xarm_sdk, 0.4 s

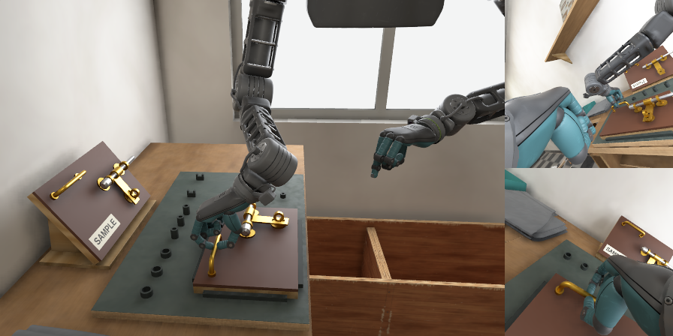R 472 -349 66, 7 -7 -100, 1 -100 7, 0, tips 18 35 106, 20 55 108, 7 45 62, -10 43 56. L 346 -15 191, 34 -47 -82, -46 67 -58, 0, tips 21 -44 81, 18 -47 124, 6 -44 74, -10 -40 67. Camera 1132 -194 547, -91 -10 -41, -10 99 -2
right.set_servo_cartesian([472.5, -348.8, 66.1, 176.1, -3.8, 0.6])
right.set_gripper_position(0)
right.move_thumb(17.9, 35.5, 105.8)
right.move_index(19.9, 54.7, 108.2)
right.move_middle(6.7, 44.8, 62.5)
right.move_ring(-10.1, 42.8, 56.2)
left.set_servo_cartesian([346.5, -14.7, 190.6, -144.8, 0.5, -145.1])
left.set_gripper_position(0)
left.move_thumb(20.9, -43.9, 80.5)
left.move_index(17.6, -47.5, 124.5)
left.move_middle(6.4, -43.8, 74.4)
left.move_ring(-9.6, -40.2, 66.6)

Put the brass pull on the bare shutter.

right.set_servo_cartesian([472.5, -348.7, 65.1, 176.1, -3.7, 0.6])
right.set_gripper_position(54)
right.move_thumb(17.9, 30.5, 105.8)
right.move_index(18.1, 61.4, 108.1)
right.move_middle(6.7, 44.1, 64.2)
right.move_ring(-10.1, 42.1, 57.2)
left.set_servo_cartesian([346.6, -14.7, 190.6, -144.8, 0.6, -145.1])
left.move_thumb(20.8, -44.2, 80.8)
left.move_index(17.0, -48.0, 124.1)
left.move_middle(6.3, -43.1, 74.6)
left.move_ring(-9.6, -39.9, 66.7)
